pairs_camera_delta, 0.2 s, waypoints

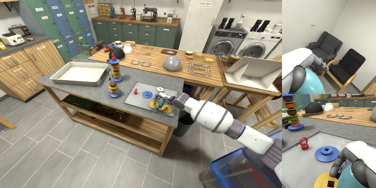R 109 85 860, -57 59 57, -1 -70 71, 17, tips 25 31 134, 26 83 136, 9 55 80. L -508 -176 276, -52 -11 85, 80 -42 43, 119, tips 21 14 152, 30 -130 154, 6 -130 154. Base. Head -2 45. Camera 688, 0 -71 -70

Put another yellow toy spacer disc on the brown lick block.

R: position x=-5 y=-23 z=-18 rotation rx=+0.0 ry=+0.0 rz=+0.1 grip=-3 thumb thumb_x=+0 thumb_y=+1 thumb_z=-1 index index_x=+0 index_y=-4 index_z=-2 middle middle_x=+0 middle_y=+1 middle_z=-1 | L: position x=+0 y=+0 z=-1 rotation rx=+0.1 ry=+0.1 rz=+0.0 | base forward=+0 left=+0 turn_left=+0.0
